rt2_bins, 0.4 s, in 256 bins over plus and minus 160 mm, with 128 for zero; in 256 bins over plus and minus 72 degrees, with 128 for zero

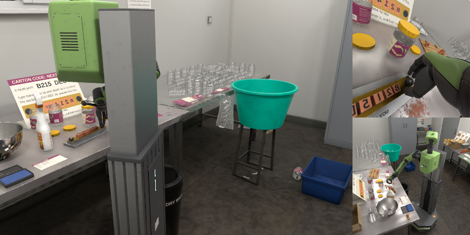R 286 -505 46, 4 -5 -100, 34 -94 6, 34, tips 16 23 124, 24 72 125, 7 72 126, -10 40 66. Base. Camera -455 882 614, 21 -92 -33, -97 -22 -1

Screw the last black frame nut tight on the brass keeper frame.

0 127 129 144 126 127 128 150 128 127 128 128 128 128 128 128 127 128 128 129 128 128 128
